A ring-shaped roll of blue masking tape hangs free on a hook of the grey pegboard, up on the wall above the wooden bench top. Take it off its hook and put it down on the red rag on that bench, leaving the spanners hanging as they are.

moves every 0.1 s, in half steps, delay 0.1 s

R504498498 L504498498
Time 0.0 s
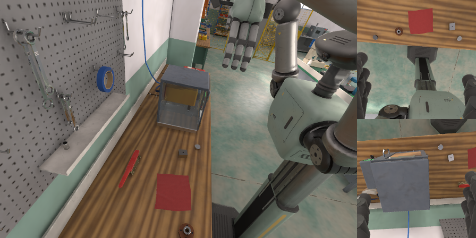C537 R582536532500600500484500401126t500425645i523574647m500574647r477574647e617505461 L545535376500600500516500599126t500576645i523426647m500426647r477426647e600506323

L502488506500498496500e493500510
L497472518503496492500e494500524
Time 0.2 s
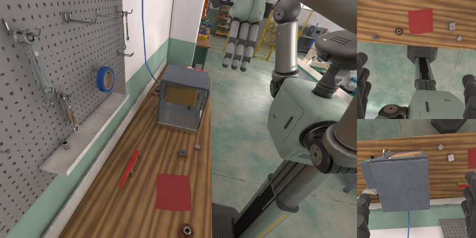C537 R582536532500600500484500401126t500425645i523574647m500574647r477574647e617505461 L545534376500600500516500599126t500576645i523426647m500426647r477426647e600506323

L492458538505494488500e489500539
L488450557509490485500e486500555
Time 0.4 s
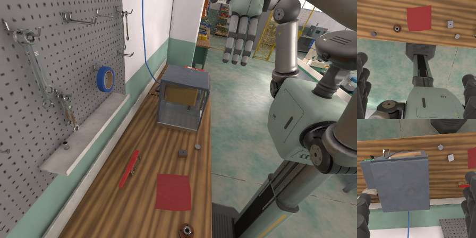C537 R582536532500600500484500401126t500425645i523574647m500574647r477574647e617505461 L544530379504600501514498599126t500576645i523426647m500426647r477426647e600505325

L485456571517486487500e484502559
L483476583524482494500e479508545
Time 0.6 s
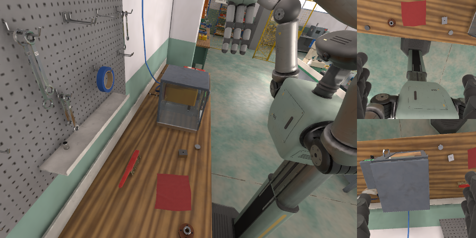C537 R582536532500600500484500401126t500425645i523574647m500574647r477574647e617505461 L542525386511599506510493599126t500576645i523426647m500426647r477426647e598505330

L481500581526482502500
L475522573525482512500
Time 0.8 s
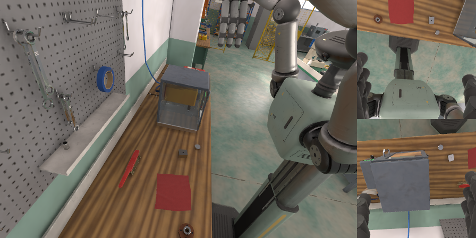C537 R582536533500600500484500401126t500425645i523574647m500574647r477574647e617505461 L540523397512598516503483599126t500576645i523426647m500426647r477426647e596506335

L476532555523484515500
L486522527513490513500
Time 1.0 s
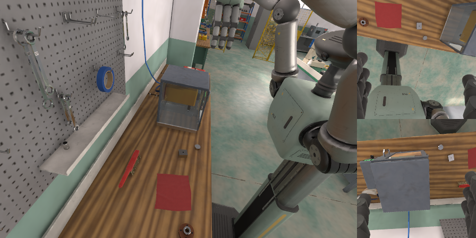C537 R582536533501600500484500401126t500425645i523574647m500574647r477574647e617505461 L537527405506597525497475597126t500576645i523426647m500426647r477426647e596506337

L493512512507496510500e522490507
L493508512505498508500e527490514
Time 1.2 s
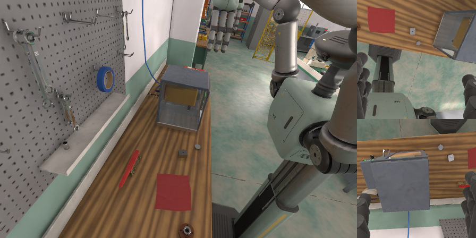C537 R582536532500600500484500401126t500425645i523574647m500574647r477574647e617505461 L535529408501596529496471596126t500576645i523426647m500426647r477426647e599505337

L493510510503496508500e529490520
L494514506501496508500e519492515
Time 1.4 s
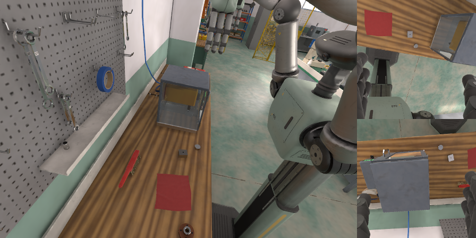C537 R583536532500600500484500401126t500425645i523574647m500574647r477574647e617505461 L534530409498595531496469595126t500576645i523426647m500426647r477426647e602504338

L494512504501496508500
L494512504501498508500
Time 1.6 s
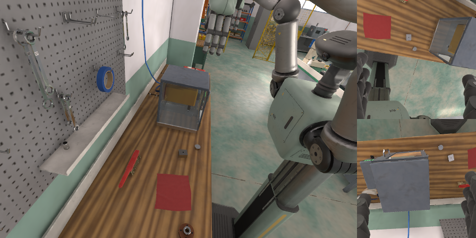C537 R583536533500600500484500401126t500425645i523574647m500574647r477574647e617505461 L533532410495595531495468595126t500576645i523426647m500426647r477426647e605503340

L492512503501498508500
L492512505503496508500
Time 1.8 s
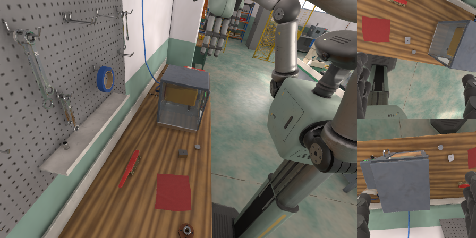C537 R582536533500600500484500401126t500425645i523574647m500574647r477574647e617505461 L532533411492594532496468595126t500576645i523426647m500426647r477426647e606502340

L479526517503496516500
L462544528504494528500e503500510
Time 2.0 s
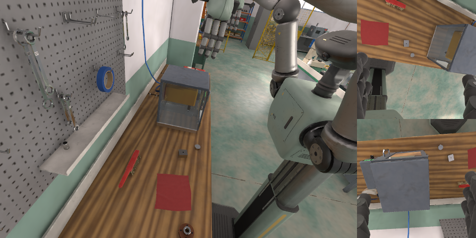C537 R582536532501600500484500401126t500425645i523574647m500574647r477574647e617505461 L530535413488594533495466594126t500576645i523426647m500426647r477426647e606502340

L452552529502494536500e497502508
L448550523498496538500e490504507
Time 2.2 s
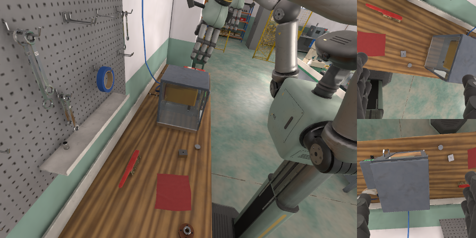C537 R582536532500600500484500401126t500425645i523574647m500574647r477574647e617505461 L524541416476591534497465593126t500576645i523426647m500426647r477426647e607502340

L447548517496496536500e483506509
L445548513496498536500e479508509
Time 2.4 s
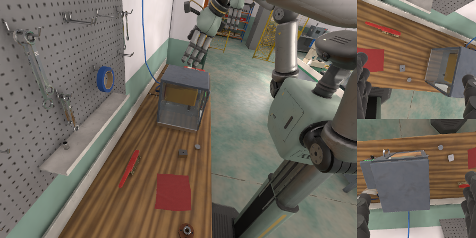C537 R583536533500600500484500401126t500425645i523574647m500574647r477574647e617505461 L518546419463587532501466594126t500576645i523426647m500426647r477426647e606502341

L445544511496498536500e473510508
L443542508494498538500e465514510
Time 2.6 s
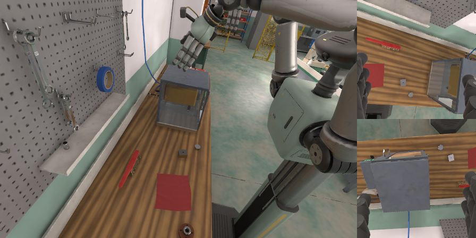C537 R582536533500600500484500401126t500425645i523574647m500574647r477574647e617505461 L511551421452582530505468595126t500576645i523426647m500426647r477426647e605503342

L443542508492500538500e457518509
L445542509492502536500e453522509
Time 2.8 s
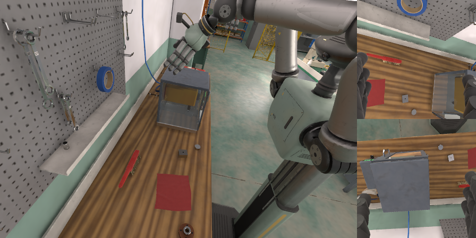C537 R582536532501600500484500401126t500425645i523574647m500574647r477574647e617505461 L504556422441575528509472595126t500576645i523426647m500426647r477426647e601504343

L443544506492500538500e447528511
L442542504492500538500e445532513
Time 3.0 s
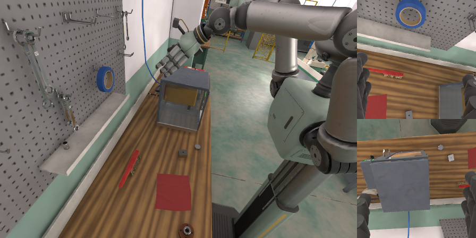C537 R583536532500600500484500401126t500425645i523574647m500574647r477574647e617505461 L498561423431568526513476596126t500576645i523426647m500426647r477426647e596506344

L442542504492500536500e441536514
L440544504492500536500e435544516
